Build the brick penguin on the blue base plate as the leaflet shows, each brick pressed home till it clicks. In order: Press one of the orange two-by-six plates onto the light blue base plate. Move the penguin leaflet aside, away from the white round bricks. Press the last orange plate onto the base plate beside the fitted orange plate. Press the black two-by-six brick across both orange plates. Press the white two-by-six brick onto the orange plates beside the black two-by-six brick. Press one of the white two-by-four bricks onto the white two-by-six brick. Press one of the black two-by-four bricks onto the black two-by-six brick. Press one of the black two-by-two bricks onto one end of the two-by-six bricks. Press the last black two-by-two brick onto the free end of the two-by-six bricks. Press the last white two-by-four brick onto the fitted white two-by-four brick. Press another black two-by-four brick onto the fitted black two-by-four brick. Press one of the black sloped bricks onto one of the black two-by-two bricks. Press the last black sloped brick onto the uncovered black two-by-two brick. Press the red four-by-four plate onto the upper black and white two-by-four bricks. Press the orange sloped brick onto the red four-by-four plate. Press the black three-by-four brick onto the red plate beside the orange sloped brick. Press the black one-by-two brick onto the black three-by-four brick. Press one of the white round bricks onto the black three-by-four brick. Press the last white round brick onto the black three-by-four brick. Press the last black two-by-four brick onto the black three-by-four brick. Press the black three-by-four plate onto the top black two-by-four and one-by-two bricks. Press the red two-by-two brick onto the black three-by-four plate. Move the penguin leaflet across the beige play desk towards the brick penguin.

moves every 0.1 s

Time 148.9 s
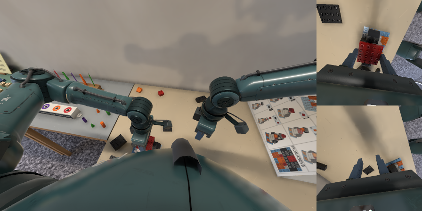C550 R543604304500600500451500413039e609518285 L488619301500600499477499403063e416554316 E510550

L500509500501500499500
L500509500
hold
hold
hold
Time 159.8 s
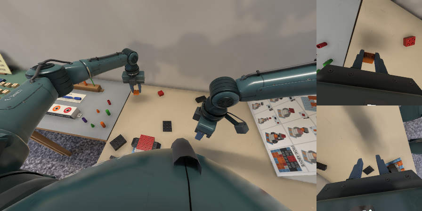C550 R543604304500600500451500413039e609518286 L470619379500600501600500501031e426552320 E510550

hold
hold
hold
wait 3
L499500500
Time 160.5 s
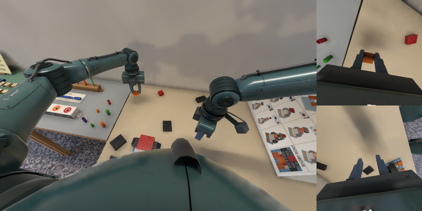C550 R543604304500600500451500413039e609518285 L470619378499600500600501502031e425551320 E510550

hold
hold
hold
B496499500
B484497499
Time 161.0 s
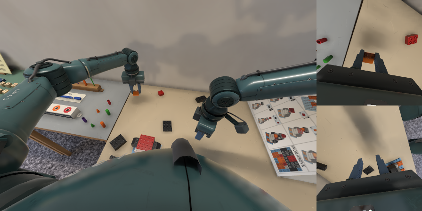C550 R543604304500600500451500413039e609518285 L470619378499600499600501502031e425551319 E510550

B471495498
R500499497 B464494498
B470495499
L500501501 B485498500
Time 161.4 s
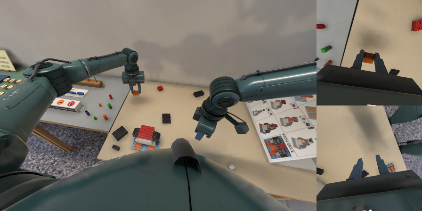C550 R542604304500600500451500413039e609518285 L470618378499600500600501502031e425551319 E510550

hold
hold
hold
hold
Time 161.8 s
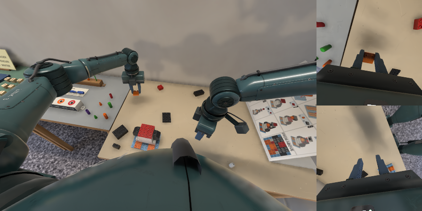C550 R543604304500600500451500413039e609518285 L470619378499600499600501502031e425551320 E510550

hold
hold
hold
hold
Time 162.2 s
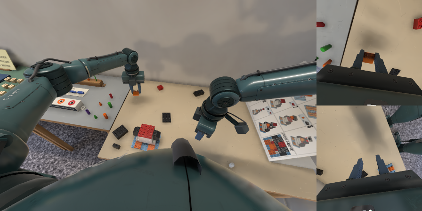C550 R543604304500600500451500413039e609518285 L470619378499600500600501502031e425551320 E510550

L503494486501501500500
L507488472503502500500
L510487459506503500500
L513491451508504499500
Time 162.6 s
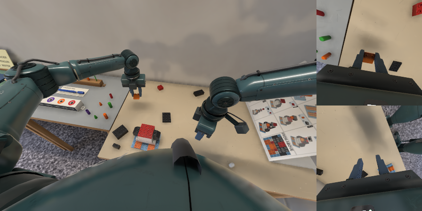C550 R543604304500600500451500413039e609518285 L473615365500600507600500499031e416550317 E510550

L514494447510506499500
L514494448511507499500e477497488
L513494448511507499500
L514494448511507499500
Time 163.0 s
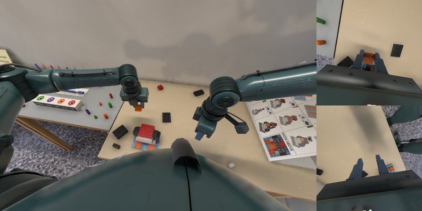C550 R543604304500600500451500413039e609518285 L479612342503597523599499490031e406549312 E510550

L514495447512507499500
L515496448511507499500
L514496447509506499500
L513498449507505498500e513510505
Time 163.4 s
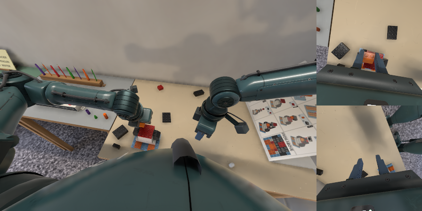C550 R543604304500600500451500413039e609518285 L484610323507593536598500481031e406553311 E510550

L511503460505504498500
L508509472503502499500
L504509486
L501507495
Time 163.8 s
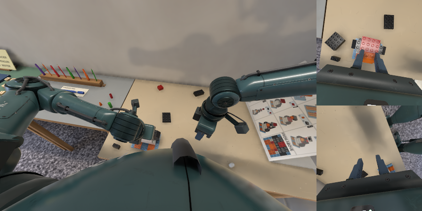C550 R543604304500600500451500413039e609518285 L487612310510591541598499478031e411558312 E510550

hold
hold
hold
L501502501501500501500
L501505500
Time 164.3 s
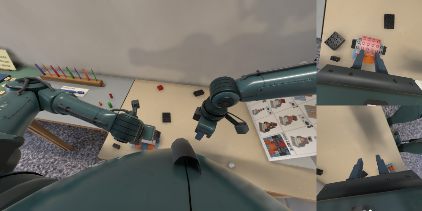C550 R543604304500600500451500413039e609518285 L487613310510591541598499478031e412559312 E510550

L500506500
L500506500
hold
hold
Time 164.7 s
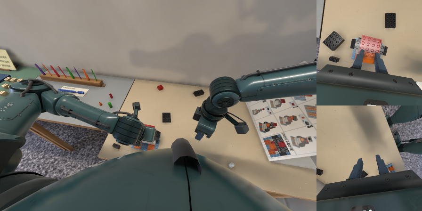C550 R543604304500600500451500413039e609518285 L488615310510591541598500478031e412560312 E510550

hold
L500504501
L501507501498500499500
hold
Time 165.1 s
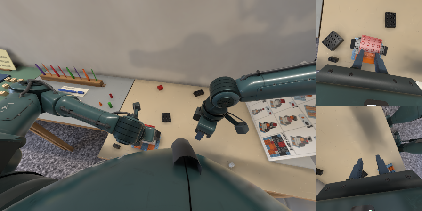C550 R543604304500600500451500413039e609518286 L488616310510591541598499478031e412560312 E510550

L500505501499500500500
L500503500
L500502500
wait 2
L500501500500500500510
L500500500500500500508
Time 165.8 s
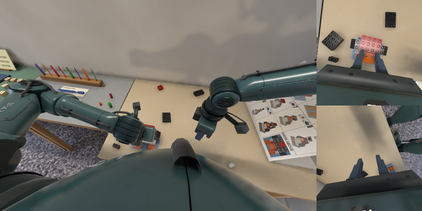C550 R543604304500600500451500413039e609518285 L488616310510591540598499478031e411560312 E510550

hold
hold
hold
hold
L500488500
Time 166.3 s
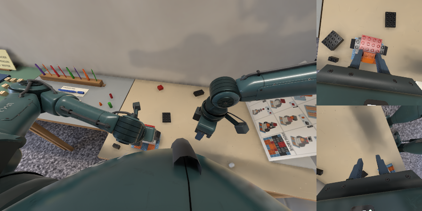C550 R543604304500600500451500413039e609518285 L488616310510591540598499478039e411560311 E510550

L498477501499499500500
L486476506497493500500e488482499
L471482511495486501540e475482491
L457490516490475500540e464482481
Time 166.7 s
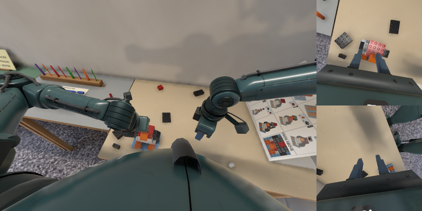C550 R543604304500600500451500413039e609518285 L479607313504593536600499492045e406554310 E510550

L449498518486466499540
L450508518484461498532
L455518516484461497500
L465533512486462494500
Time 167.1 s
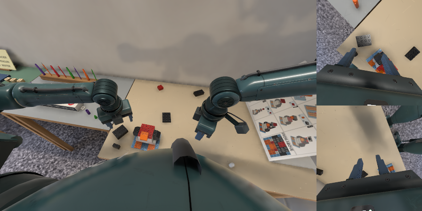C550 R543604304500600500451500413039e609518285 L461610320494599515592499540076e391550299 E510550

L474544508488465493500
L484544505492475494500
L492536503496486496500e499506496
L497521501e501502500
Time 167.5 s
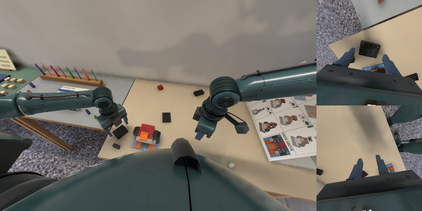C550 R543604304500600500451500413039e609518285 L454629322500600500569500572081e387554293 E510550

L500507501500499500500e501502501
hold
hold
L500504499500502500500
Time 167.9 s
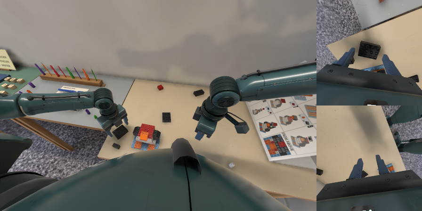C550 R543604304500600500451500413039e609518285 L454629322500600500569500573081e388554294 E510550

L500509499500503500500
L500513499
L500514500
L500511500
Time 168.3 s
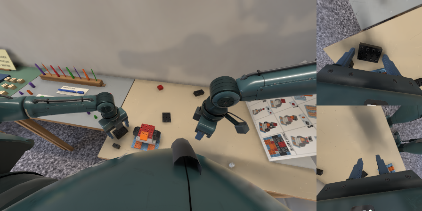C550 R543604304500600500451500413039e609518285 L454634322500600500571500571081e389556294 E510550

L500507500
hold
hold
L500500500500500500460
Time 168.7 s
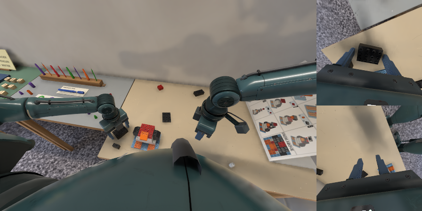C550 R543604304500600500451500413039e609518285 L454636322500600500571500571081e389557294 E510550

L500500500500500500460
L500500500500500500460
L500500500500500500460
L500500500500500500490
L500500500500500500490
L500499500500500500490
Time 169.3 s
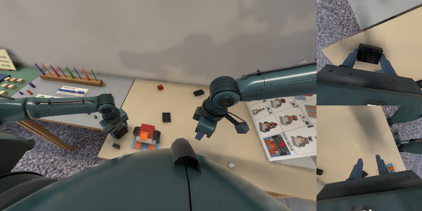C550 R543604304500600500451500413039e609518285 L454636322500600500571500571063e389557294 E510550

L500495500
L500490500
L500484500
L500480500
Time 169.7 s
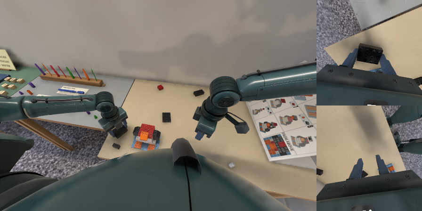C550 R543604304500600500451500413039e609518285 L454632322500600501571500571063e388555294 E510550

L500486500
L500495500
hold
hold
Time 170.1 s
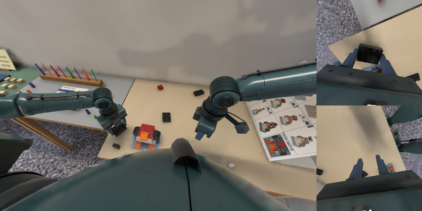C550 R543604304500600500451500413039e609518285 L454628322500600500571500571063e387554293 E510550

L506483499500506500500
L513464498501514500500
L522453497501525500500
L529453496500534500500e515486521
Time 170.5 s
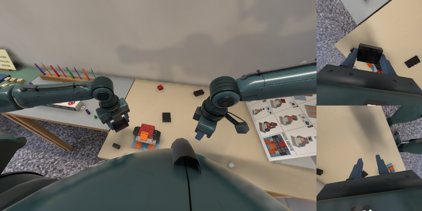C550 R543604304500600500451500413039e609518285 L460613321500600502587499550063e389551296 E510550

L538461495500539500500
L546472494499540500500
L553485492499538500500
L554495492499533500500
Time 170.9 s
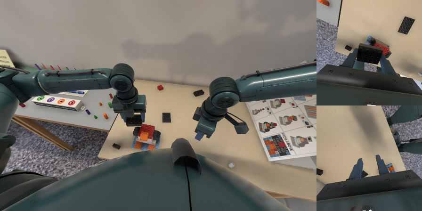C550 R543604304500600500451500413039e609518285 L480603318500600501600500495063e403549309 E510550

L541507494500523500500
L525514497500513500500
L511514499e509505504
L503508500e502501501
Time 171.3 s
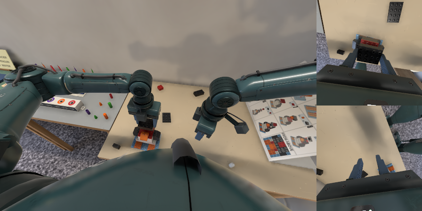C550 R543604304500600500451500413039e609518285 L490608317500600500598500478063e415552316 E510550

L500503500
hold
hold
hold
L498509501501501500500
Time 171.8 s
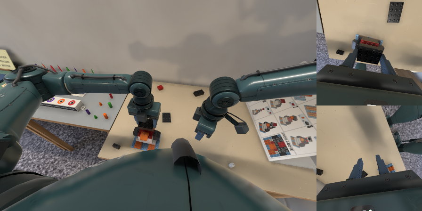C550 R543604304500600500451500413039e609518285 L490609317500600501598500478063e415552316 E510550

L497518502
L498518501
L500513499
L501508498
